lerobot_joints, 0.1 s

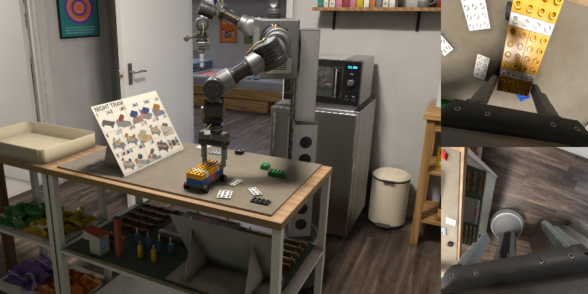R joints 118 35 -99 132 -80 22 -172, 404 -215 351, 0 0 -100, 0 -100 0, 110. L joints 79 82 -109 87 -60 0 -24, 351 642 80, 0 0 -100, 87 -50 0, 72. Torso joints 824. Base. Camera 376 2264 637, -3 -96 -29, -100 3 0
{"right_j1.pos": 117.9, "right_j2.pos": 34.9, "right_j3.pos": -98.8, "right_j4.pos": 132.4, "right_j5.pos": -79.9, "right_j6.pos": 21.8, "right_j7.pos": -172.2, "right_grip.pos": 100, "left_j1.pos": 79.0, "left_j2.pos": 81.9, "left_j3.pos": -109.4, "left_j4.pos": 87.2, "left_j5.pos": -59.7, "left_j6.pos": -0.1, "left_j7.pos": -24.5, "left_grip.pos": 65, "t1.pos": 823.5, "forward.pos": 0.0, "left.pos": 0.0, "turn_left.pos": 0.0}

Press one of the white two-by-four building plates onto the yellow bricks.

{"right_j1.pos": 117.9, "right_j2.pos": 34.9, "right_j3.pos": -98.7, "right_j4.pos": 132.5, "right_j5.pos": -79.9, "right_j6.pos": 21.8, "right_j7.pos": -172.2, "right_grip.pos": 100, "left_j1.pos": 79.8, "left_j2.pos": 82.4, "left_j3.pos": -108.8, "left_j4.pos": 87.7, "left_j5.pos": -61.1, "left_j6.pos": -0.2, "left_j7.pos": -24.6, "left_grip.pos": 65, "t1.pos": 823.5, "forward.pos": 0.0, "left.pos": 0.0, "turn_left.pos": 0.0}
